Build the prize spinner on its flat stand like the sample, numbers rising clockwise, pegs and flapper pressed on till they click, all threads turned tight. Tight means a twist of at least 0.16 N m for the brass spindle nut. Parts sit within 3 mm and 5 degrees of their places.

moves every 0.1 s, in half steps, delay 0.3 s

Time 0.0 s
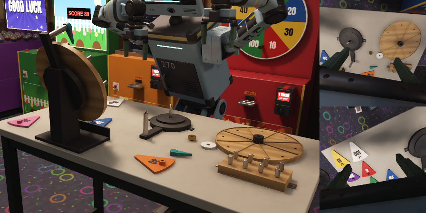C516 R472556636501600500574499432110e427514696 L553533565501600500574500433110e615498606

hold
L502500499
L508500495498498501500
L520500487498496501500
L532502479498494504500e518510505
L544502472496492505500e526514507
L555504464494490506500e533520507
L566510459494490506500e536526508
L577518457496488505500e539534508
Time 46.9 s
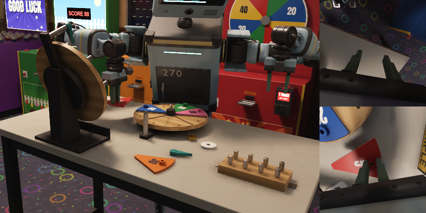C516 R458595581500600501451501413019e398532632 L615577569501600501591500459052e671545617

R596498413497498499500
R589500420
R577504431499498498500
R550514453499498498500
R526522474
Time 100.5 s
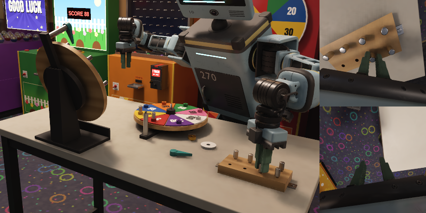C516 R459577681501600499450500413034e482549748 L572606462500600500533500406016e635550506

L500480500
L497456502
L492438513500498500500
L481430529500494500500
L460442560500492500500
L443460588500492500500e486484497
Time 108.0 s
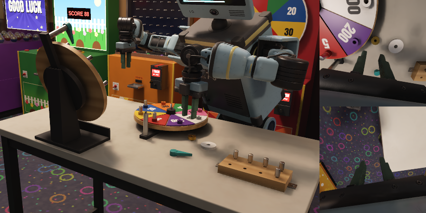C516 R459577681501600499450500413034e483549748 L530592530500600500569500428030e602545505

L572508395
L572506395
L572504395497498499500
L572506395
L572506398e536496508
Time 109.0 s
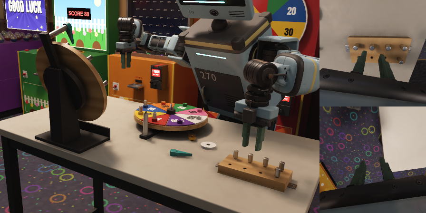C516 R459577681501600499450500413034e482550748 L567596476500600500570500428030e639546507

L513542480e496508498
L503540493e496512498
L499526498499500498470e497508499
L498512501
hold
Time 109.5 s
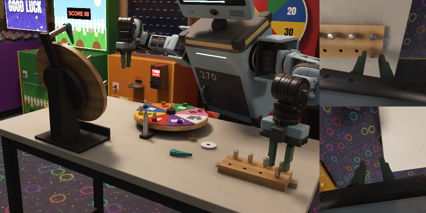C516 R459577681501600499450500413034e482549748 L581603456500600500570500428030e639548507

hold
hold
hold
hold
hold
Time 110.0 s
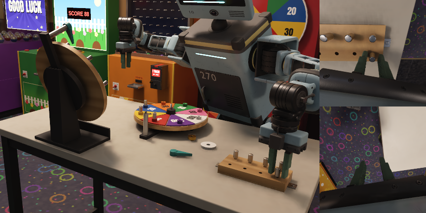C516 R459576681501600499450500413034e482550748 L581606456501600499570499428019e639549507

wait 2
L500480500
L499458503
L492442517
L481438536500502500500
L464452566
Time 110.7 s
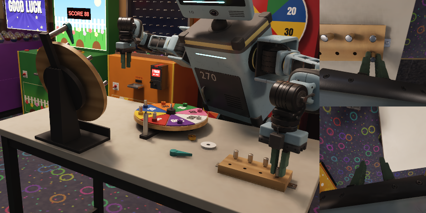C516 R459577681501600499450500413034e482550748 L581605456501600499570499428013e639549507

L452470594500502500500
L446484607
L445492610503502501500e494496499
L444496611503504501500e482492495
L442496612e471494493
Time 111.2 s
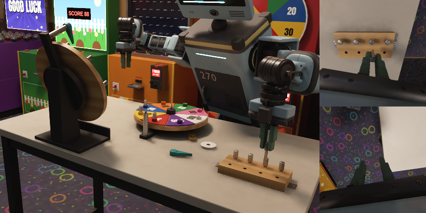C516 R459577681501600499450500413034e482550748 L575592467500600499569499428013e641546507

L442498612e457498490
L442496612503502501500e450494490
L444496611503504501500
L444494611
L444496611502502499500
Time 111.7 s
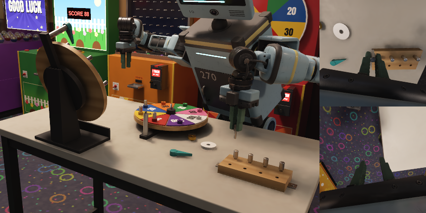C516 R459576681501600499450500413034e482549748 L559590500500600499568499426013e635545506

L444496611e414490497
L444496611501502502500e407486504
L444494611501504502500
L444494611
L444494611
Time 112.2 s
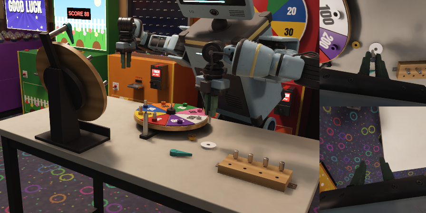C516 R459577681501600499450500413034e482549748 L545588527501600499566499425013e615543504

L445494610502502499500e389484539
L445494610502504499500
L444496611501504502500
L446498612
L445494613501502502500
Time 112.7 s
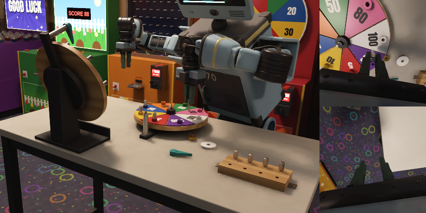C516 R459576681501600499450500413034e482549748 L528587561501600499564499424013e585540510

L446494607e411486580
L450496599501502502500e424488578
L459502584e441494570
L472512556501502502500
L485520529
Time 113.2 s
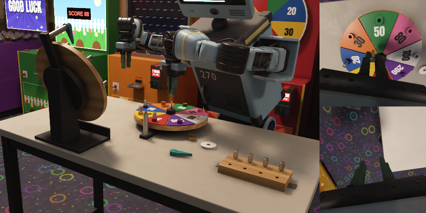C516 R459577681501600500450500413034e482549748 L513586591501600499563499422013e557537529

L492514510
hold
hold
hold
L503512501
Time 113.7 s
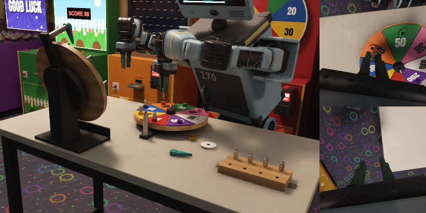C516 R459576681501600499450500413034e482549748 L506588605500600500562500421013e548538540

L503522501
L500522500
L500516500
L502516499
L503518501
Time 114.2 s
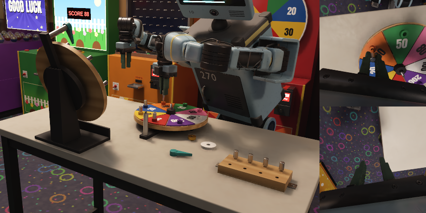C516 R459577681501600499450500413034e482550748 L507592605500600500562500421013e548539540

L503518501
L504518499
L504518499
L502518499
L502520499
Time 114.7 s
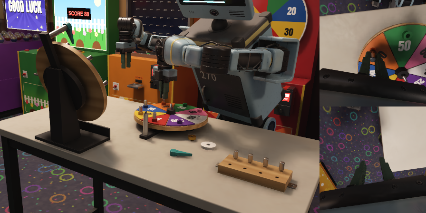C516 R459576681501600499450500413034e482549748 L507595605500600500562500421013e548542540

L502522499
L502526499
L502522499
L502516499
L502514499
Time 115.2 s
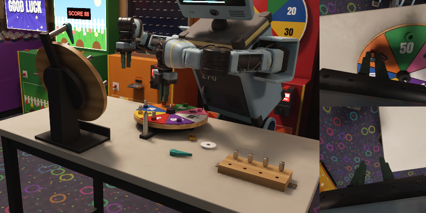C516 R459577681501600499450500413034e482549748 L507599605500600500562500421013e548544539

L502504499
L502496499
L502494499
hold
hold
L502496499500500500513
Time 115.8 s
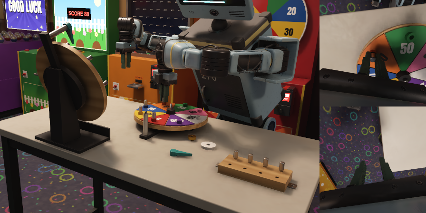C516 R459577681501600499450500413034e482550748 L507599605500600500562500421013e548544539

hold
hold
hold
hold
hold
L500490500
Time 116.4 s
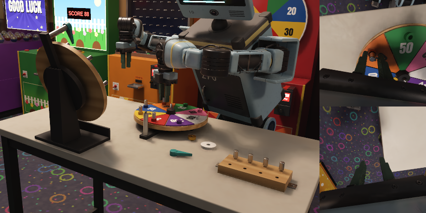C516 R459576681501600499450500413034e482549748 L507598605500600500562500421026e548544539

L500468500
L507458481500504500504
L520464451500510500500e533476459
L533480419500516500500e555486435
L543496398500520500500e572498424
L548504387499520498500
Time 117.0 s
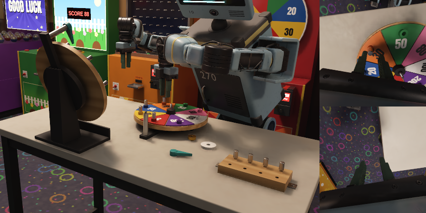C516 R459577681501600499450500413034e482549748 L509592602500600500560500420030e549541538

L550508386499520498500
L550508386499520498500
L549508384499520498500
L547508386498522501500
L548508387498522501500e608504460
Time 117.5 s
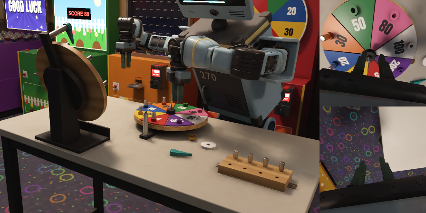C516 R459577681501600499450500413034e482549748 L521591573500600500544500410030e570541518

L550508386499520498500
L550506386499520498500
L549508384499520498500
L547506386497520499500
L548508387497520499500
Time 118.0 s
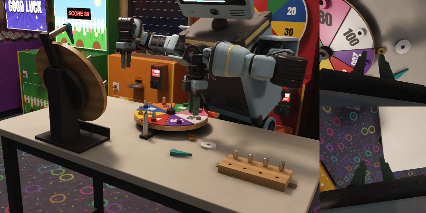C516 R459577681501600499450500413034e483549748 L534593542500600500525500403030e599544506

L550506386500522500500e570500502
L550506386500522500500e567498504
L548506387497520499500e554500505
L546508391497520499500
L544512399500520500500
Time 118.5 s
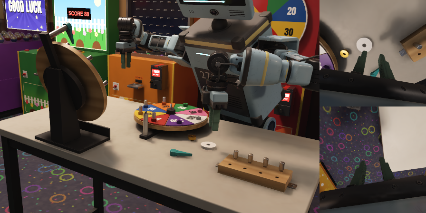C516 R459577681501600499450500413034e483549748 L547595511500600500506500400030e622546504

L535524422500516500500
L520536454497510499500
L507540481
L501538494
L500528500500500500470
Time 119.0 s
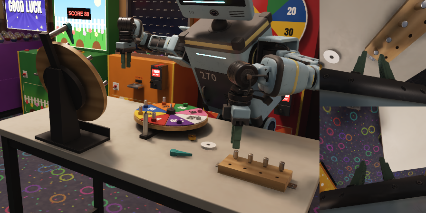C516 R459576681501600499450500413034e482550748 L558599486500600500490500400030e633547505

hold
hold
hold
hold
hold
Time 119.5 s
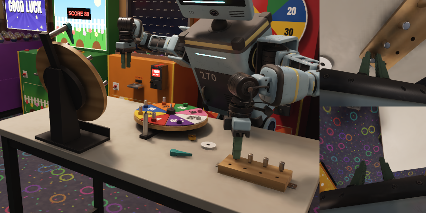C516 R459576681501600499450500413034e482550748 L559607484500600499488499401013e633550505

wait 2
L499478498
L498454504500502500500
L491446527498506501500e500478500
L485452558498510501500e500478500
L479466588500514500500
L474482613502516499500
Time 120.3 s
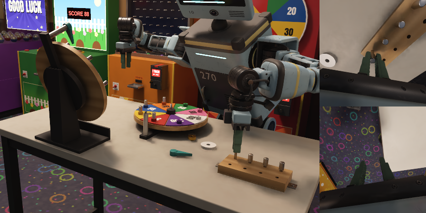C516 R459576681501600499450500413034e482550748 L559600485500600499487499401013e633549505

L468486623502518499500
L468488626502518499500
L466490627502518499500e445492493
L468490626502518499500e435484495
L468488626502518499500
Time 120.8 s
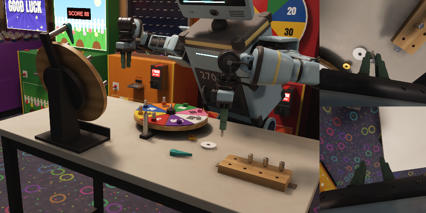C516 R459577681501600499450500413034e482550748 L552593512500600498473498404013e630546505

L468488626503518501500
L468488626503518501500
L468488626502518499500
L468488626502518499500e384482528
L468488626503520501500e383478541
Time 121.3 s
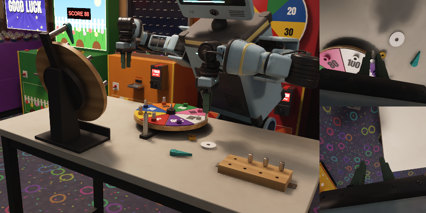C516 R459577681501600499450500413034e482549748 L544590547500600499457499410013e610543504

L468488626501518502500e382478553
L470488625500518500500
L472492614502516499500
L476498599503514501500
L483508569501512502500
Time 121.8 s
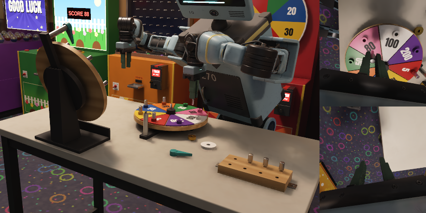C516 R459576681501600499450500413034e482550748 L535586581500600499442499419013e578538514

L491518537
L495514515502502499500
hold
hold
hold
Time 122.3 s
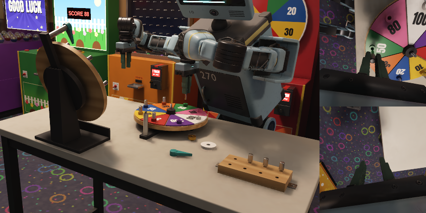C516 R459577681501600499450500413034e482550748 L531588600500600499434499425013e558537529

L503512498501500502500
L505520497
L502520496
L501518497
L500518500
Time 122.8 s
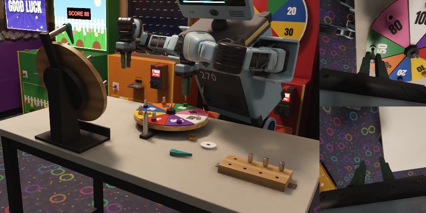C516 R459577681501600499450500413034e482550748 L531590600500600500434500425013e558538528

L501518502
L501518502
L500516500
L500518500
L500518500
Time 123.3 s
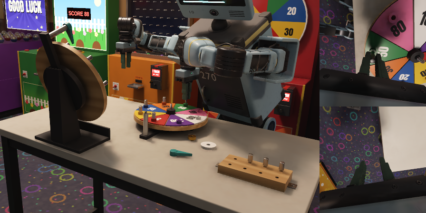C516 R459577681501600499450500413034e482550748 L531595600500600500434500425013e558541528

L500518500
L499520498
L499522498
L499520498
L499514498
